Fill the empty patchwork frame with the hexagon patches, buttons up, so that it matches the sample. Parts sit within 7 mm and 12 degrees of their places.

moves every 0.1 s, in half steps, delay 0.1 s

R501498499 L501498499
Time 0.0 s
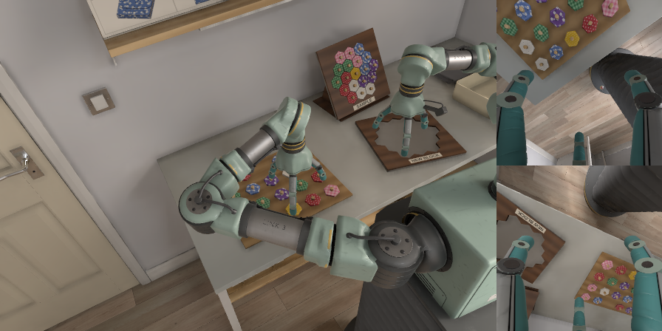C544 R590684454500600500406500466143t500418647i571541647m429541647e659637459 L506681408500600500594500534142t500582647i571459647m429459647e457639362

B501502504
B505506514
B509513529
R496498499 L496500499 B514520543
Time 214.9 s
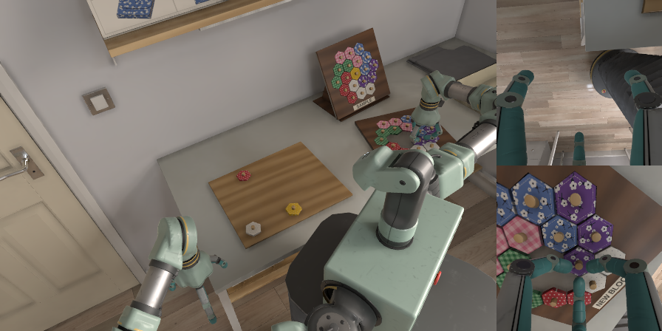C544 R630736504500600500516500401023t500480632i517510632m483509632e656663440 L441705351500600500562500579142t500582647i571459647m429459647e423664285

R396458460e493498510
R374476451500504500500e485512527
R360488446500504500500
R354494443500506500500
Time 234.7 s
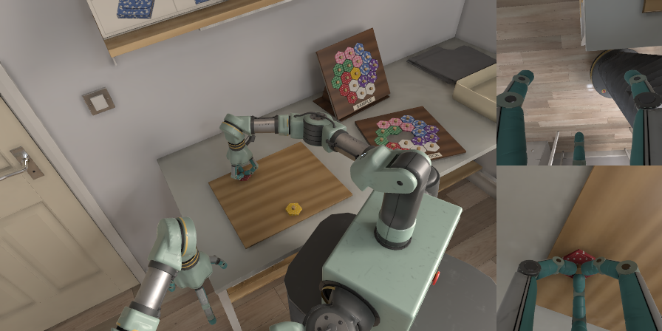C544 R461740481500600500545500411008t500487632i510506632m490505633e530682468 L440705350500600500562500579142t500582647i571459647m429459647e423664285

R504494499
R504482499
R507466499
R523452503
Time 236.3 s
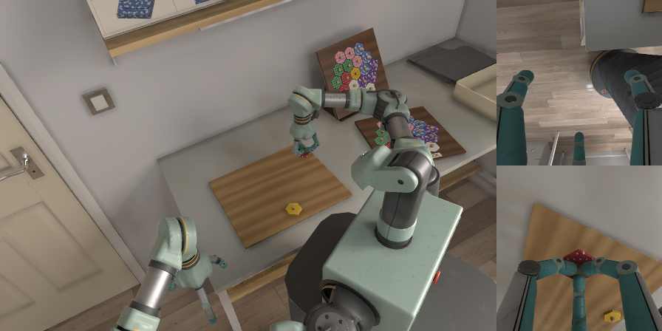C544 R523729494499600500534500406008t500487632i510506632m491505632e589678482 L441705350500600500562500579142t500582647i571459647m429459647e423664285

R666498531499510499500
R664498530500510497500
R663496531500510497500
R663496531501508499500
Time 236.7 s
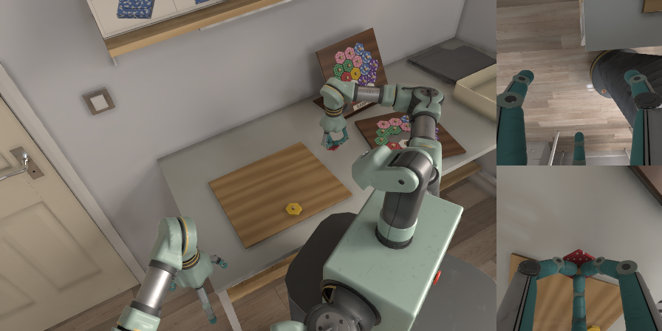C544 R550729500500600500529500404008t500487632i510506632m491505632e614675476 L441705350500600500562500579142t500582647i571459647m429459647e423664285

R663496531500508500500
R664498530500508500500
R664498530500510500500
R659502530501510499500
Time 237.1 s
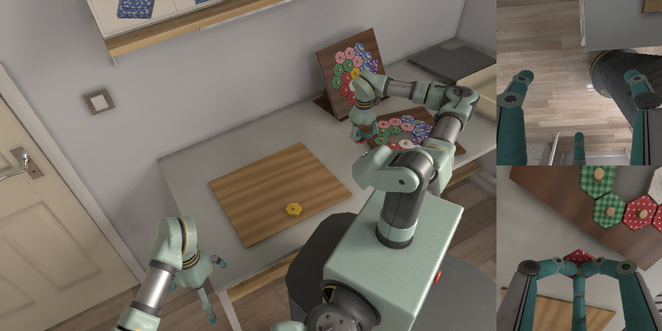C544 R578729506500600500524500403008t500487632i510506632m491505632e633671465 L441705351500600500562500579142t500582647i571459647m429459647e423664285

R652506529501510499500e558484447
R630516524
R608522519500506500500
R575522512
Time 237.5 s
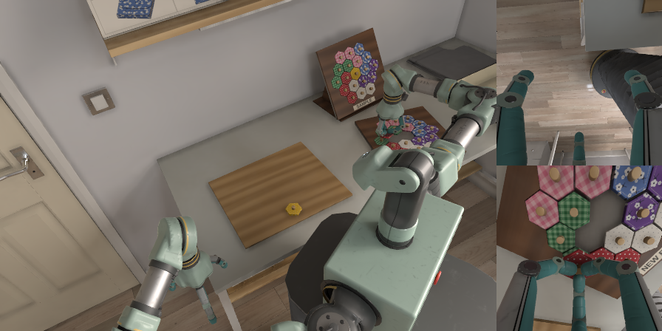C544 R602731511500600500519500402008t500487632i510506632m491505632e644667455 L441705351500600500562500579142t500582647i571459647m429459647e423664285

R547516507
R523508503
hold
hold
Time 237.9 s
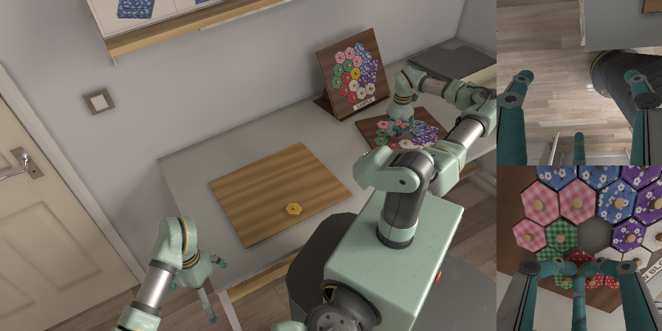C544 R610734512500600500518500402008t500487632i510506632m491505632e647666453 L441705351500600500562500579142t500582647i571459647m429459647e423664285

hold
R500498497
hold
R499502496
R497508494500496500500
R496514493500494500500
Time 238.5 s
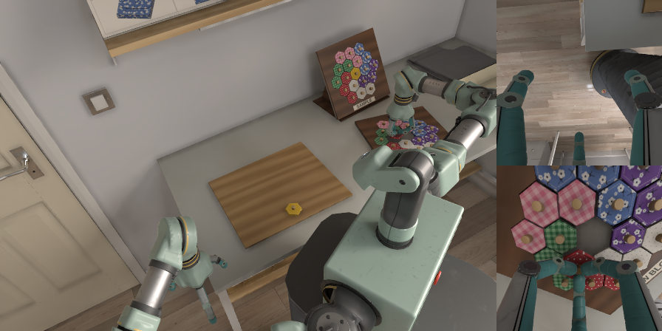C544 R611735512500600500518500402008t500487632i510506632m491505632e647666452 L441705351500600500562500579142t500582647i571459647m429459647e423664285

R496518496
R497518497
R500516497
R500512497
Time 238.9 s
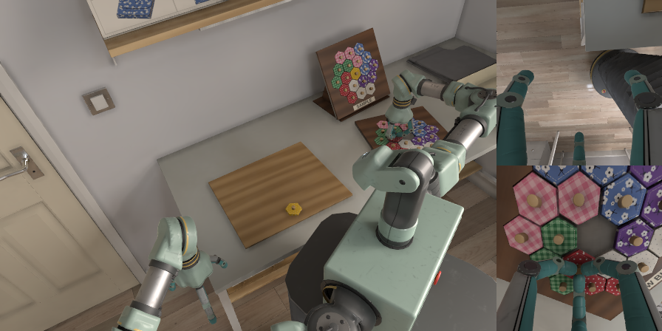C544 R610738512500600500520500402008t500487632i510506632m491505632e646667453 L441705351500600500562500579142t500582647i571459647m429459647e423664285

R497508497
R497506497
R496502499
R497500497
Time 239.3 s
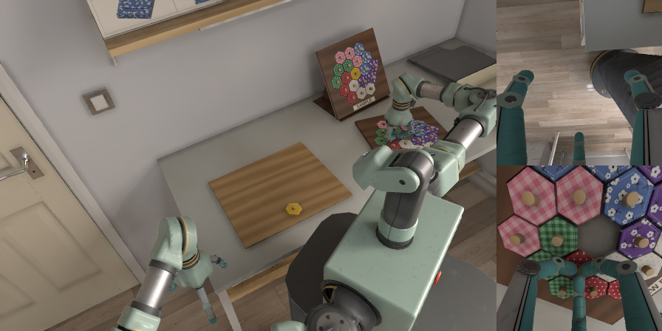C544 R610740512500600500520500402008t500487632i510506632m490505632e646667453 L441705351500600500562500579142t500582647i571459647m429459647e423664285

hold
hold
hold
R500498497
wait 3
Rt500504497i494496496m506497496
Rt500501499i499499499m501499499
Rt500499500i501501500m499501500
Rt500497500i502501500m498501500
Rt500496500i503502500m497502500
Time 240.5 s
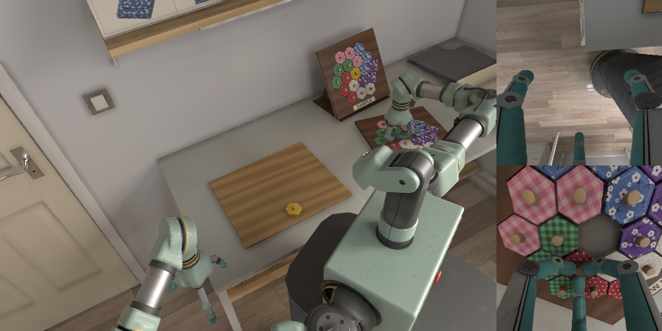C544 R609740512500600500520500402010t500486632i511506632m489506632e646667453 L441705351500600500562500579142t500582647i571459647m429459647e423664285

Rt500494501i506503500m494504500
Rt500496500i505503500
Rt500498500
hold
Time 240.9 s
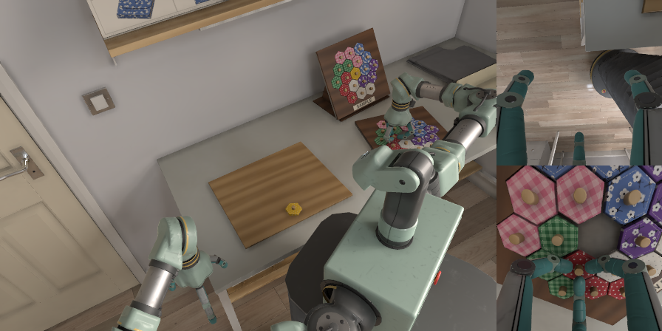C544 R609740512500600500520500402022t500481632i516509632m484509632e646667453 L441705351500600500562500579142t500582647i571459647m429459647e423664285

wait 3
R500494497
R500492497
R500486497
R501476499
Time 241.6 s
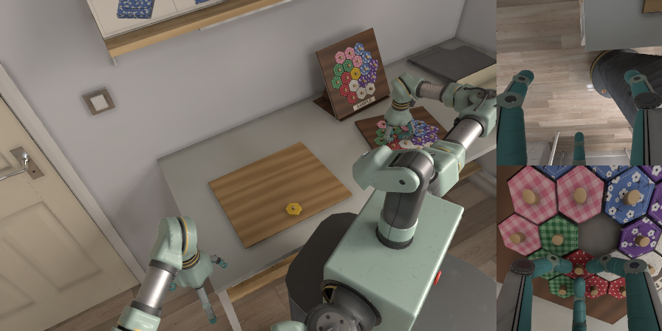C544 R609740512500600500520500402024t500480632i517510632m483510632e646667453 L441705351500600500562500579142t500582647i571459647m429459647e423664285

R494466494
R479452485500498500500
R452446469
R423450453500496500500
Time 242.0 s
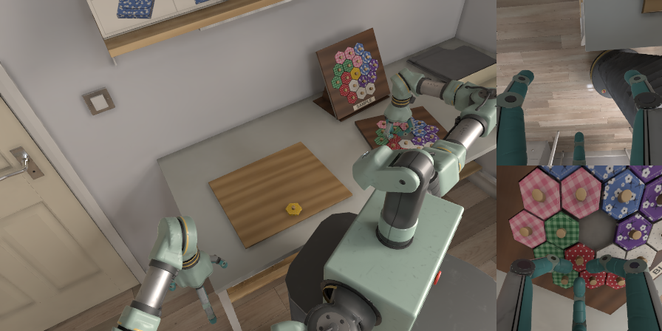C544 R607734511500600500521500402024t500480632i517510632m483510632e646666453 L441705351500600500562500579142t500582647i571459647m429459647e423664285

R399464437500494500500
R382480426500492500500
R373490418500492500500
R371496415500492500500
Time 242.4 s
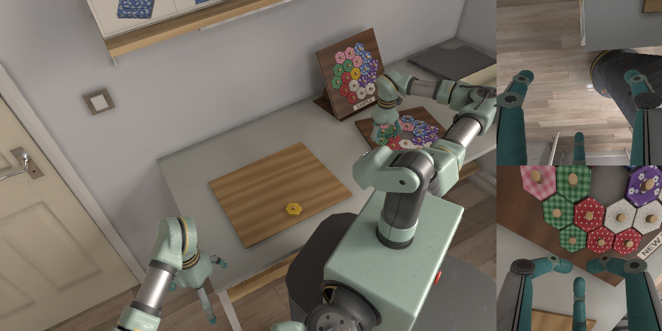C544 R591729501500600500524500403024t500480632i517510632m483510632e645666454 L441705350500600500562500579142t500582647i571459647m429459647e423664285

R369498413500492500500
R371498412499492501500
R371496409499492501500
R372496408499492501500
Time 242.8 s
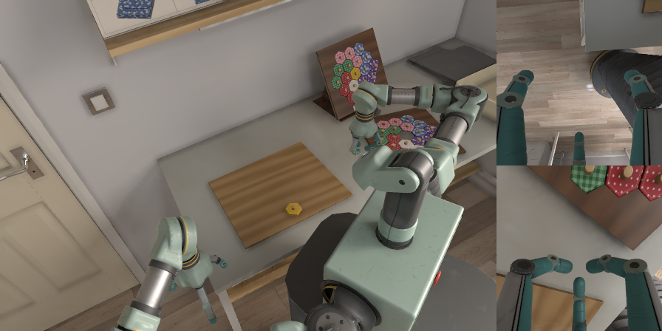C544 R569729486500600500529500404024t500480632i517510632m483510632e637669462 L441705351500600500562500579142t500582647i571459647m429459647e423664285

R373496406500490500500e392534570
R373498406500490500500e375532567
R375498405500492500500e365526563
R376498403499492501500e353526555
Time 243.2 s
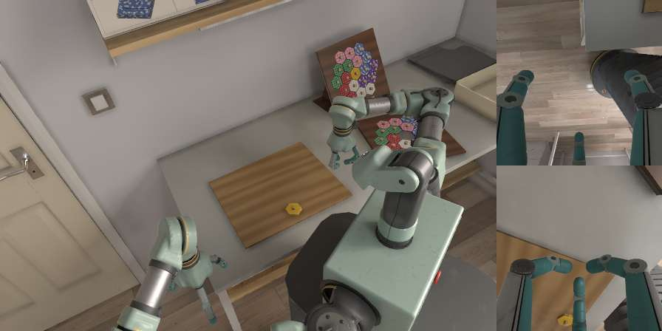C544 R547729471501600500534500406024t500480632i517510632m483510632e620674473 L441705351500600500562500579142t500582647i571459647m429459647e423664285

R378496402499492501500e341526545
R379496401499492501500
R383496399500492500500
R388498400500492500500
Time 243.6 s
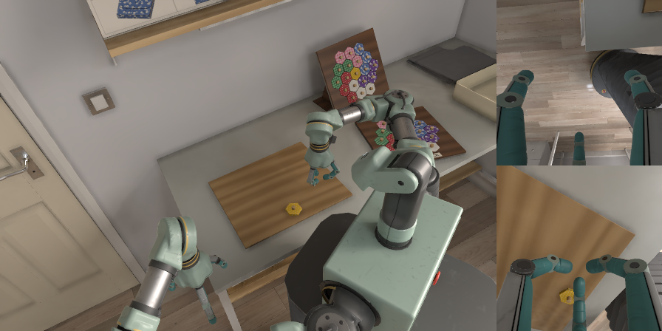C544 R527729455500600500538500407024t500480632i517510632m483510632e594679481 L441705350500600500562500579142t500582647i571459647m429459647e423664285

R396498409500492500500
R410500420
R430500437500496503500
R454500458
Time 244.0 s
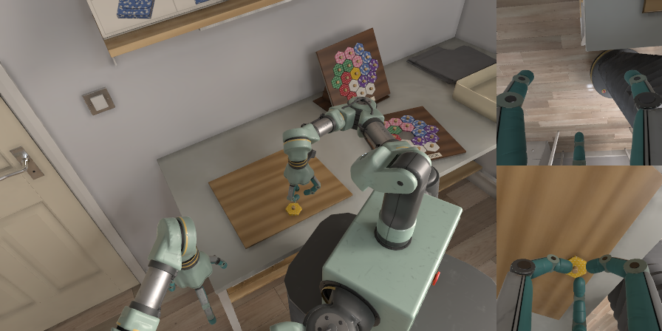C544 R509729440501600500542500409024t500480632i517510632m483510632e566681482 L440705350500600500562500579142t500582647i571459647m429459647e423664285

R474500475500498503500
hold
hold
hold
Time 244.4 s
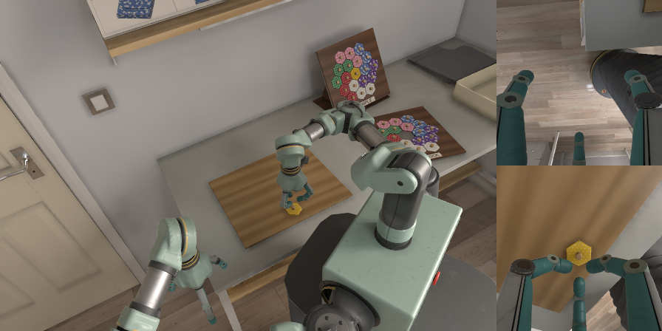C544 R504729435500600500543500410024t500480632i517510632m483510632e557682480 L441705350500600500562500579142t500582647i571459647m429459647e423664285

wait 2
R501510501500498500500
R501522501
R503536500500496500500
R503540500
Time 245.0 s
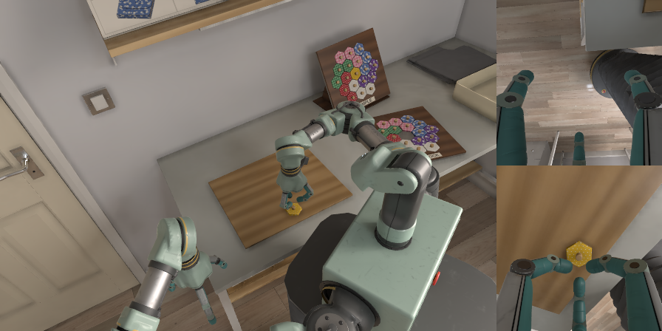C544 R504731435500600500543500410024t500480632i517510632m483510632e558683480 L440705350500600500562500579142t500582647i571459647m429459647e423664285

R503538500
R503532500
R503524500500500500500
R503516500
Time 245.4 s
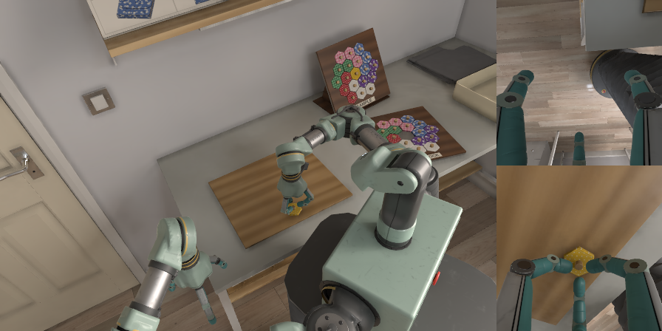C544 R504737436500600500544500410024t500480632i517510632m483510632e559688479 L440705350500600500562500579142t500582647i571459647m429459647e423664285

hold
R501502499
hold
hold
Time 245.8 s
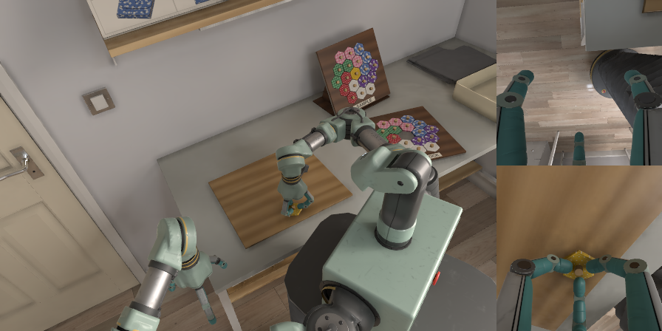C544 R504740436500600500544500410024t500480632i517510632m483510632e559689479 L441705350500600500562500579142t500582647i571459647m429459647e423664285

hold
Rt500504500i497498500m503498500
Rt500505500i496498500m504497500
hold
Rt500504500i496498500m504498500
Rt500503500i496498500m504498500
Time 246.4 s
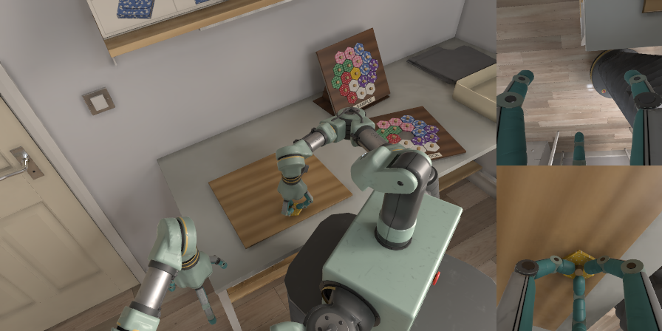C544 R504740436500600500544500410016t500485632i514508632m486508632e559689479 L440705350500600500562500579142t500582647i571459647m429459647e423664285

Rt500504500i496498500m504498500
Rt500501500i496498500m502499500
Ri498499498m502498498
Rt500503497i494496495m507496495
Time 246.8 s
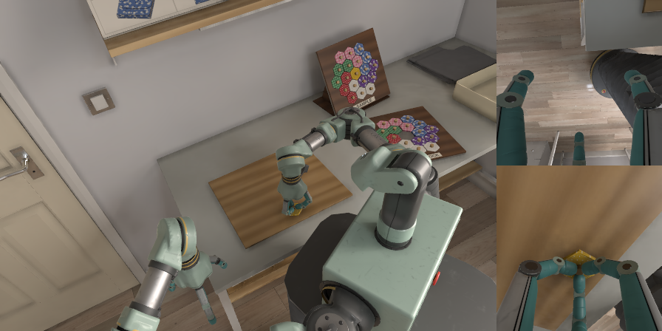C544 R504740436500600500544500410009t500487633i511506633m489506633e559689479 L441705350500600500562500579142t500582647i571459647m429459647e423664285

Rt500505496i493496494m508496494
R501496499
R501482499
R504466501i494497496
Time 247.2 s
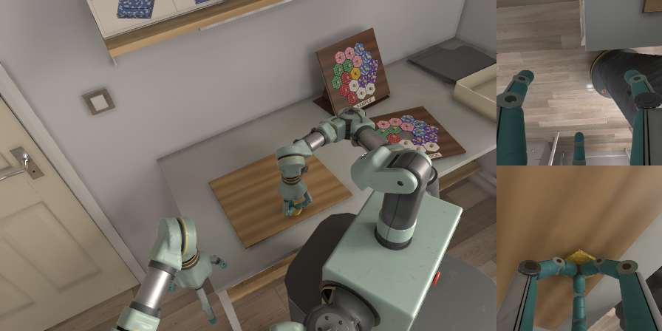C544 R504740436500600500544500410008t500488632i510506632m490506632e559689479 L440705350500600500562500579142t500582647i571459647m429459647e423664285

R518452513
R537446528500502500500
R563450550500504500500
R585460570500508500500
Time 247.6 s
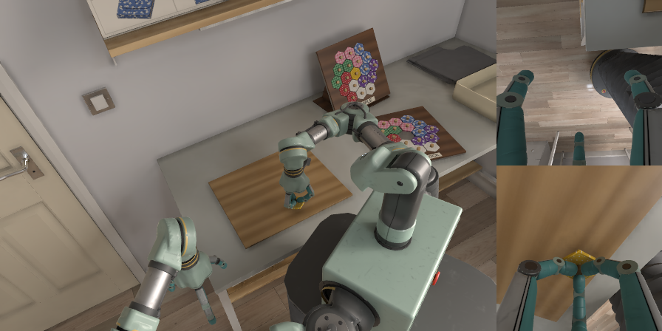C544 R508732438500600500544500410008t500488631i510506632m490506632e561685480 L440705350500600500562500579142t500582647i571459647m429459647e423664285

R605476584500508500500
R617488592500508500500
R622496595500508500500
R625498595500510500500
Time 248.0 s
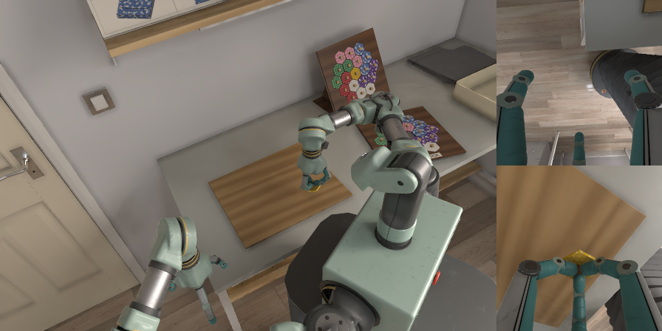C544 R525729453500600500540500408008t500488631i510506632m490506632e584680482 L441705350500600500562500579142t500582647i571459647m429459647e423664285

R624498594500510500500
R625498592501508499500
R627498591501508499500
R629498588501508499500
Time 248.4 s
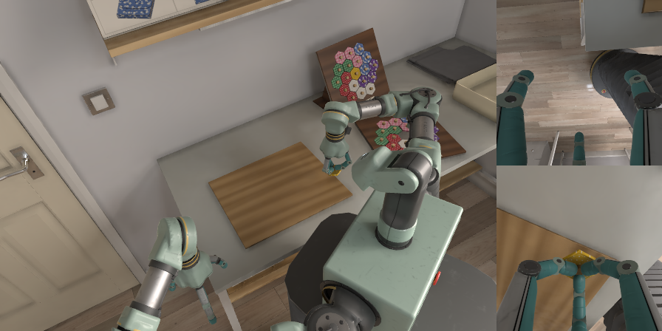C544 R545729469500600500535500406008t500488631i510506632m490506632e612676476 L441705350500600500562500579142t500582647i571459647m429459647e423664285

R629498585501510499500
R631496584500510500500
R631496581500508500500
R634496578500508500500
